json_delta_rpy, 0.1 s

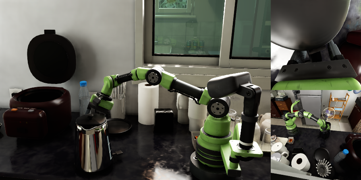R 493 -59 158, 37 29 -88, 91 8 40, 63. Camera 165 946 638, 14 -94 -31, -99 -15 0

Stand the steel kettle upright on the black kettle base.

{}
